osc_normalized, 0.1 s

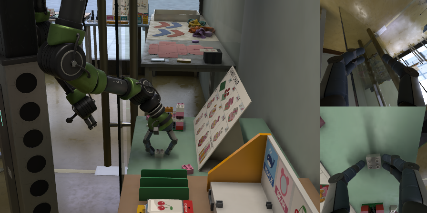R 294 -235 784, 0 0 -100, -75 67 0, 39, tips 0 -29 145, 12 28 146, -12 28 147. L 242 270 724, 43 46 -78, -19 89 42, 41, tips 0 29 145, 12 -28 147, -12 -28 147. Base. Camera -406 -1196 1436, 54 75 -37, 81 -58 2

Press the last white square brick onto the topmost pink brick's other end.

[0.000, 0.000, 0.000, 0.000, 0.000, 0.000, 0.48, 0.000, 0.013, 0.000, 0.000, -0.016, 0.000, 0.000, -0.016, 0.000, 0.000, 0.000, 0.000, 0.000, 0.000, 0.000, 0.35, 0.000, 0.000, 0.000, 0.000, 0.000, 0.000, 0.000, 0.000, 0.000, 0.000, 0.000, 0.000]
